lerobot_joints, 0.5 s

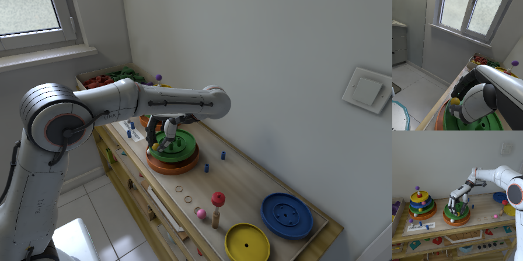R joints -2 22 89 5 116 -137, 501 176 105, -34 11 -93, -15 97 17, 19, tips 21 46 177, 34 85 178, 9 88 179, -15 61 79, -31 60 72. Torso joints 348. Base. Camera 215 -412 663, 50 62 -61, 79 -61 2
{"j1.pos": -2.1, "j2.pos": 22.3, "j3.pos": 88.8, "j4.pos": 4.9, "j5.pos": 116.3, "j6.pos": -137.1, "grip.pos": 14, "thumb_x.pos": 21.3, "thumb_y.pos": 46.2, "thumb_z.pos": 177.1, "index_x.pos": 33.6, "index_y.pos": 84.5, "index_z.pos": 177.8, "middle_x.pos": 8.6, "middle_y.pos": 87.8, "middle_z.pos": 178.8, "ring_x.pos": -14.7, "ring_y.pos": 61.3, "ring_z.pos": 79.3, "little_x.pos": -31.3, "little_y.pos": 59.9, "little_z.pos": 72.0, "t1.pos": 348.2, "forward.pos": 0.0, "left.pos": 0.0, "turn_left.pos": 0.0}

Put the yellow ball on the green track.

{"j1.pos": -2.1, "j2.pos": 22.7, "j3.pos": 89.7, "j4.pos": 5.6, "j5.pos": 114.9, "j6.pos": -137.2, "grip.pos": 3, "thumb_x.pos": 20.2, "thumb_y.pos": 51.6, "thumb_z.pos": 175.5, "index_x.pos": 33.3, "index_y.pos": 83.2, "index_z.pos": 177.4, "middle_x.pos": 8.6, "middle_y.pos": 83.3, "middle_z.pos": 176.7, "ring_x.pos": -14.4, "ring_y.pos": 59.0, "ring_z.pos": 85.2, "little_x.pos": -30.0, "little_y.pos": 57.8, "little_z.pos": 76.5, "t1.pos": 348.2, "forward.pos": -0.1, "left.pos": 0.0, "turn_left.pos": 0.0}
